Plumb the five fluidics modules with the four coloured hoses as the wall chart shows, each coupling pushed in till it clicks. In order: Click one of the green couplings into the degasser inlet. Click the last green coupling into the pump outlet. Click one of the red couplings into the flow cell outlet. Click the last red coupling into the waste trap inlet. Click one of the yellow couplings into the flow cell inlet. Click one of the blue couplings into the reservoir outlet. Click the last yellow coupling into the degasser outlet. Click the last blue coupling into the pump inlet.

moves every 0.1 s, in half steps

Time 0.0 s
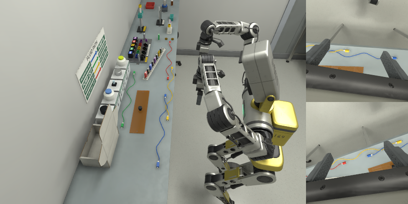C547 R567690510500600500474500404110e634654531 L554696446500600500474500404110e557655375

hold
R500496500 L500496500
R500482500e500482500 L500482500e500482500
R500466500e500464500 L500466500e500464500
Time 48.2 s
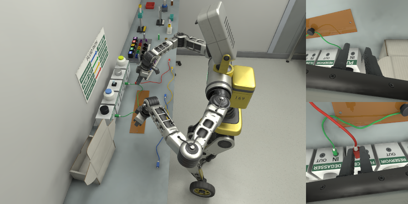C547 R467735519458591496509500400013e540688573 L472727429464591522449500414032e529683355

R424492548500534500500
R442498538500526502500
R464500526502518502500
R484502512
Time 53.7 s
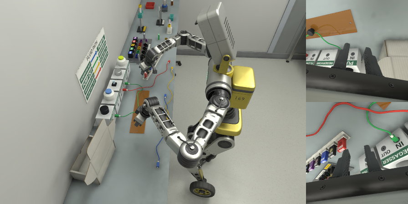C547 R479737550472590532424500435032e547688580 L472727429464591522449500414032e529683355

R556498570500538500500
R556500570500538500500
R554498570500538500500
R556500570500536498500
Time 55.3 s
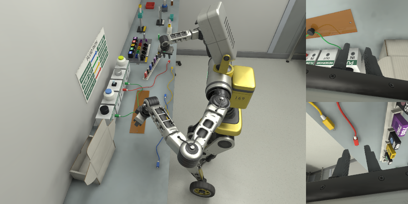C547 R522745607515591540407499536032e584690598 L472728429464591522449500414032e529683355

R508510512
hold
hold
hold
R502510504500502500489
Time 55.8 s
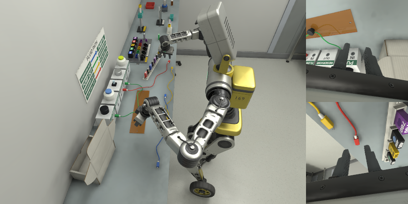C547 R522746608515591539407500537032e585690598 L472728429464591522449500414032e529683355

R504524510500504500500e498496500
R508546520500506500500e502502500
R512558526500506500500
R512558526
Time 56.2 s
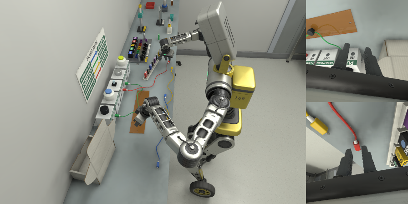C547 R524757612517591538409500541021e585691598 L472728429464591522449500414032e529683355

R510548520
R506534514
R504520510
R502510504
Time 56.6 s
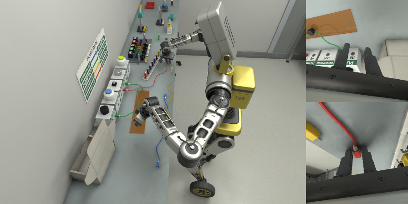C547 R526763615517591538409500541021e585693598 L472728429464591522449500414032e529683355

hold
hold
R500500500500500500479
hold
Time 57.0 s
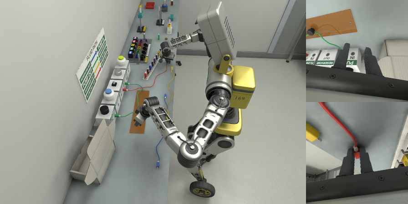C547 R526763615517591539409500541013e585693598 L472728429464591522449500414032e529683355

hold
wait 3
R500484498
R498466496500498500500
R492444488500486500500
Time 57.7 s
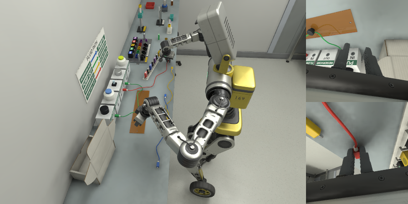C547 R525760615517591539408500540013e586693598 L472728429464591522449500414032e529683355

R488430480500474500500
R484428474500466500500
R482436468500464500500
R476446464500462500500
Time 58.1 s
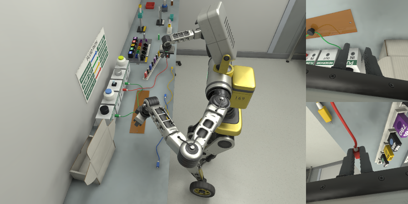C547 R522745609507591541402499518013e589689599 L472728429464591522449500414032e529683355

R472452460500462498500
R466460456500462498500
R464464454500462500500
R462468452500462500500e480488498
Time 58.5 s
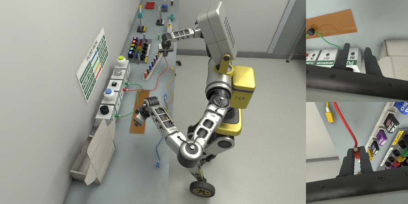C547 R516736600496591542401500489013e587688598 L472728429464591522449500414032e529683355

R460470450500462500500e474486498
R458474448500462500500
R456476448498462500500
R454478452498464500500
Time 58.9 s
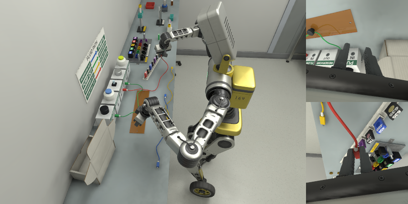C547 R507730589484591539408500462013e581686597 L472728429464591522449500414032e529683355

R452482456500464500500
R450482460500462502500
R448484464500462502500
R446490472500462500500
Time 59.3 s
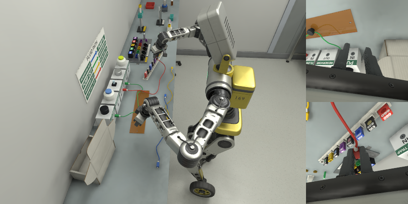C547 R496726580473591533422500438013e574685596 L472728429464591522449500414032e529683355

R442494478500462500500
R438498486500462502500
R434502494500462502500e468498490
R432508502500462500500e468500488
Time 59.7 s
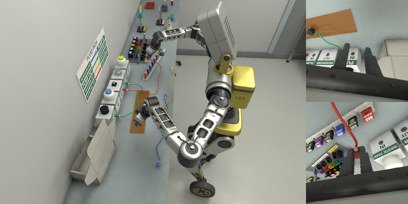C547 R483726576465591524443500418013e567685593 L472728429464591522449500414032e529682355

R430512508500462500500e466504486
R432518512500462500500e470506486
R436522514500462502500
R442526516500464502500
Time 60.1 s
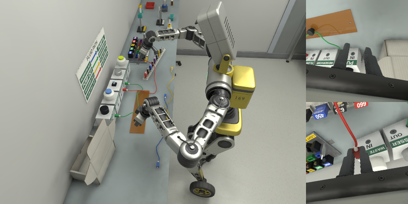C547 R468729578460591513468500405013e560686589 L472728429464591522449500414032e529683355

R448530516500466502500
R462528514502474500500
R478520510502484500500
R490508504500492500500
